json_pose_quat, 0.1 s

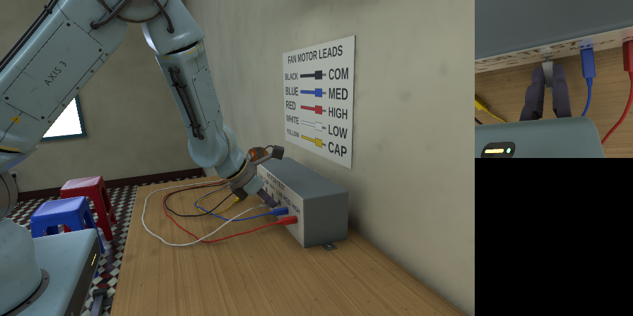R 586 107 60, 64 1 -77, 0 -100 -1, 11. Camera 372 -508 342, 22 94 -26, 97 -24 -7
{"arm": {"position": [0.586, 0.107, 0.060], "rotation": [0.005, -0.941, 0.002, -0.338], "gripper": 0.011}}

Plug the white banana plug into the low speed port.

{"arm": {"position": [0.595, 0.107, 0.059], "rotation": [0.005, -0.940, 0.002, -0.340], "gripper": 0.000}}
